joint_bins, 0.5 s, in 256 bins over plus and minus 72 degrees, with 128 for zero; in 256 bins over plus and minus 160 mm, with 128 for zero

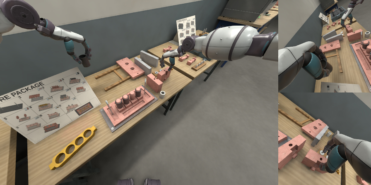R joints 124 46 -114 84 104 -35 -10, 863 -226 145, 0 -1 -100, 74 67 0, 45, tips 21 25 153, 30 90 154, 6 91 155. L joints 136 71 -104 112 91 -56 10, 699 320 324, 0 0 -100, -85 52 0, 32, tips 22 -30 153, 30 -83 155, 6 -82 154. Torso joints 446. Base. Head 0 51. Camera 208 0 616, 63 0 -78, 0 -100 0

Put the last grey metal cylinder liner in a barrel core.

128 128 128 128 128 128 128 96 128 128 128 128 128 128 128 128 128 125 112 123 153 81 111 218 38 128 128 128 128 128 128 128 128 128 128 128 128 128 128 128
